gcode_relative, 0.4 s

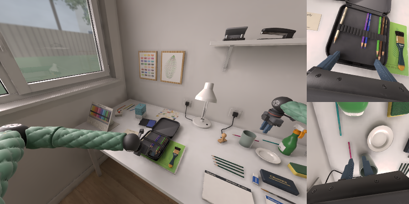R 850 -670 135, 1 9 -100, -99 15 1, 26. L 639 131 51, 52 -22 -83, -39 -92 0, 104. Base. Camera 150 10 639, 89 13 -43, 14 -99 0

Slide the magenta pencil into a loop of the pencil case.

T1 G91 G1 X17.2 Y-36.9 Z-55.4 A1.4 B-0.4 C-7.7 S25.7
T2 G91 G1 X0.3 Y-0.2 Z-0.2
